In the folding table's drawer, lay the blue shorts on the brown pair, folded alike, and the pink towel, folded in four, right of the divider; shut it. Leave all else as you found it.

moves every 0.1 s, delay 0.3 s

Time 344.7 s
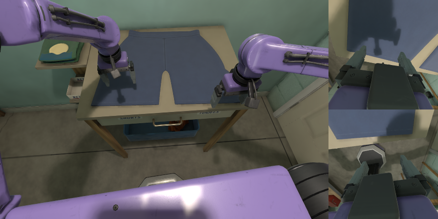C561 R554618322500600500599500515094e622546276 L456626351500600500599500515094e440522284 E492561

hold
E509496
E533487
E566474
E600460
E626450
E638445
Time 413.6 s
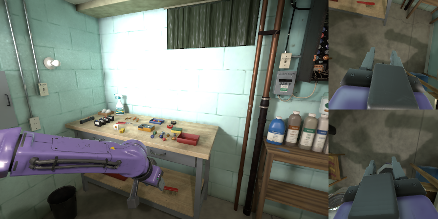C515 R547615309494589545597516482047e620578240 L491601369524582552591500458047e416530291 E525515

B564501509
R501501501 B568502507
B571502507
B571502505
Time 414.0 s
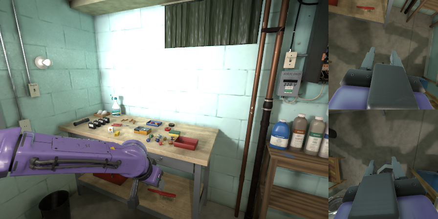C515 R547615309494589545597516482047e620578240 L491602369524582552591500458047e417530290 E525515

B570502502
B567502502
B564502501
B558502499
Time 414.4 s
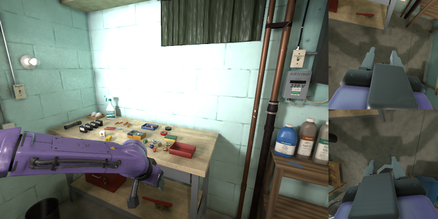C515 R547615308494589544597516482047e620578239 L491602369524582552591500458047e416530290 E525515

B551501498
B542501497
B533501497
B523501498
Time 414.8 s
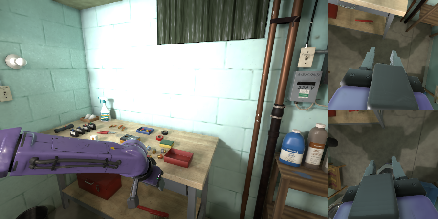C515 R547615308494589544597516482047e620578239 L491602369524582552591500458047e416530289 E525515

L499498497500500500500 B512501498
B504501497
B501501493
B501501487
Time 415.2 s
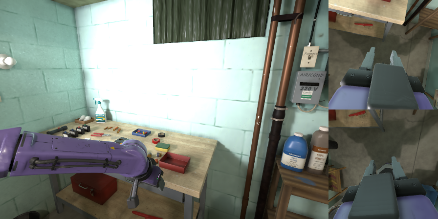C515 R547615308494589544597516482047e620578239 L491602369524582552591500458047e416530289 E525515

B503501480
B505501473
B506501465
R501500500 L501500501 B507501458
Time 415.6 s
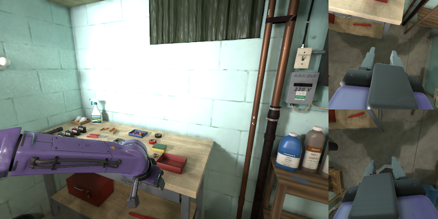C515 R547615309494589545597515482047e620578241 L491602369524582552591500458047e416530289 E525515

B508501452
R501500499 B509501446
L501500500 B509501439
B510500434
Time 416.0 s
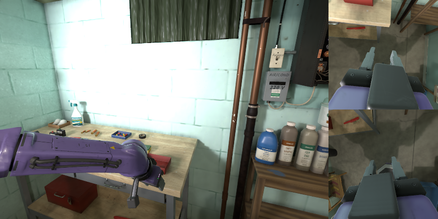C515 R547615309494589545597516482047e620578240 L491602369524582552591500458047e417530290 E525515

R501500499 L502500499 B512500429
R501500499500501500500 B513500424
B513500419
R501500500 B513500415
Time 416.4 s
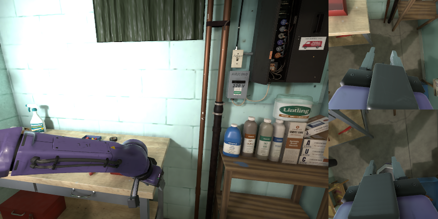C515 R547615308494589545597516482047e621578239 L492602369524582552591500458047e417530290 E525515

B514500413
B515500410
L500500500500501500500 B516500407
L501500500 B516500405
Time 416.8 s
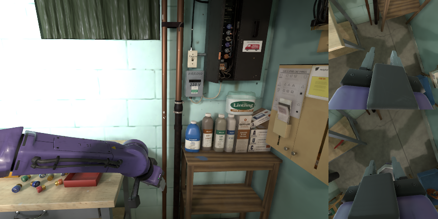C515 R547615308494589545597515481047e619578242 L492602369524582552591500458047e415530287 E525515

B515499404
B515499404
B515499406
B515499408
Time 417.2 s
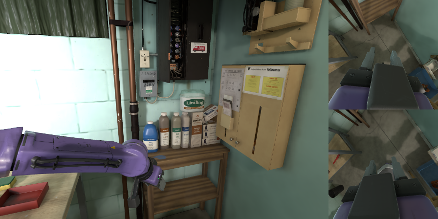C515 R547615308494589544597515481047e621578239 L492602369525582551590500457047e417530290 E525515

B515499410
B515499412
B514500415
B513500419
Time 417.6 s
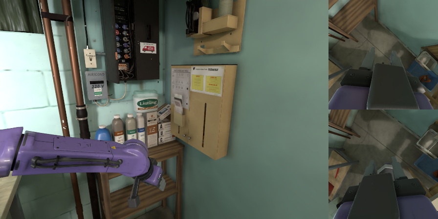C515 R547615308494589545597516481047e620578239 L492602369525582552590500457047e417530290 E525515

L499499499 B513500424
B512500428
B511500433
B510500439
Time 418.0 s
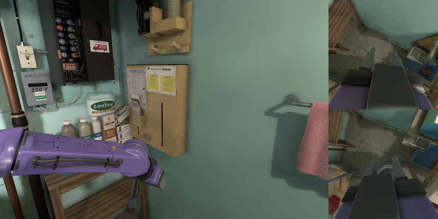C515 R547615308494589545597516481047e620578239 L492602369525582552590500457047e417530290 E525515

B510500445
B508500451
R499500500 L499500500 B507500459
B506500467
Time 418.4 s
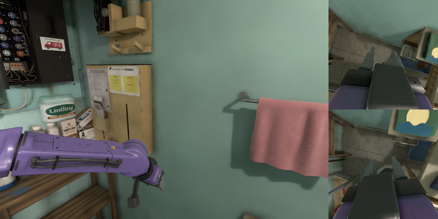C515 R547615308494589545597516481047e620578239 L492602369525582552590500457047e416530290 E525515

B505500474
L498500500500499500500 B503500481
R499499500500499500500 B502501490
R499499500
